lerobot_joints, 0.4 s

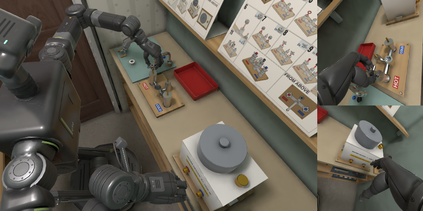R joints 89 82 -60 138 -102 86 -125, 362 -293 237, 0 0 -100, 100 0 0, 96, tips 15 -12 123, 21 106 124, 4 106 125, -13 107 122, -28 104 102. L joints 86 83 -78 120 85 -58 11, 428 314 157, 0 0 -100, -88 48 0, 25, tips 15 -26 124, 24 -64 125, 7 -67 125, -10 -43 56, -22 -42 51. Torso joints 258. Base. Camera 347 -406 834, 8 56 -82, 99 -17 -2
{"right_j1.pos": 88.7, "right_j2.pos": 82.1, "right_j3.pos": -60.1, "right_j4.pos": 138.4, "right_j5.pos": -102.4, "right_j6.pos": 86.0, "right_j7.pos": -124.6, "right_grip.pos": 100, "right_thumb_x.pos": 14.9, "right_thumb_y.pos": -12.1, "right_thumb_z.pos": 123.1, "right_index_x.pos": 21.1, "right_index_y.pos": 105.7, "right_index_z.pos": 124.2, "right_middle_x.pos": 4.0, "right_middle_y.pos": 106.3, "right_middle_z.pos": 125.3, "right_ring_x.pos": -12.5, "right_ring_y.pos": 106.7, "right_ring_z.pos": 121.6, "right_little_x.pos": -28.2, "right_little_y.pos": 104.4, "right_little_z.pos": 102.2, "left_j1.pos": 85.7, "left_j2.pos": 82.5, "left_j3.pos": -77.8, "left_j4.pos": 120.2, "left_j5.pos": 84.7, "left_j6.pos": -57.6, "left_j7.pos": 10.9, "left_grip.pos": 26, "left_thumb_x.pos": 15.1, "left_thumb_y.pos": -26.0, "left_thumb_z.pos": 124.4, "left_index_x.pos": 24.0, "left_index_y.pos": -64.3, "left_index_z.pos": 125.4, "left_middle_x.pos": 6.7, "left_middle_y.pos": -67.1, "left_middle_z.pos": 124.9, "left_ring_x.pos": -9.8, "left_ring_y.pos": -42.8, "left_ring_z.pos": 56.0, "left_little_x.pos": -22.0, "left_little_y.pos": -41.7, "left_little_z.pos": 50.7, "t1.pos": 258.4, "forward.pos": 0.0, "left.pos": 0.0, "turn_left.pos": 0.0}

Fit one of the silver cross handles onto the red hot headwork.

{"right_j1.pos": 88.7, "right_j2.pos": 82.1, "right_j3.pos": -60.1, "right_j4.pos": 138.4, "right_j5.pos": -102.4, "right_j6.pos": 86.0, "right_j7.pos": -124.6, "right_grip.pos": 100, "right_thumb_x.pos": 14.9, "right_thumb_y.pos": -12.0, "right_thumb_z.pos": 123.1, "right_index_x.pos": 21.1, "right_index_y.pos": 105.6, "right_index_z.pos": 124.3, "right_middle_x.pos": 3.9, "right_middle_y.pos": 106.3, "right_middle_z.pos": 125.3, "right_ring_x.pos": -12.6, "right_ring_y.pos": 106.7, "right_ring_z.pos": 121.6, "right_little_x.pos": -28.2, "right_little_y.pos": 104.3, "right_little_z.pos": 102.2, "left_j1.pos": 86.4, "left_j2.pos": 82.6, "left_j3.pos": -78.9, "left_j4.pos": 120.0, "left_j5.pos": 84.8, "left_j6.pos": -57.0, "left_j7.pos": 10.7, "left_grip.pos": 10, "left_thumb_x.pos": 15.4, "left_thumb_y.pos": -36.6, "left_thumb_z.pos": 122.1, "left_index_x.pos": 23.6, "left_index_y.pos": -59.7, "left_index_z.pos": 124.3, "left_middle_x.pos": 6.2, "left_middle_y.pos": -62.2, "left_middle_z.pos": 123.2, "left_ring_x.pos": -9.9, "left_ring_y.pos": -43.0, "left_ring_z.pos": 55.7, "left_little_x.pos": -21.7, "left_little_y.pos": -41.7, "left_little_z.pos": 50.7, "t1.pos": 258.3, "forward.pos": 0.0, "left.pos": 0.0, "turn_left.pos": 0.0}
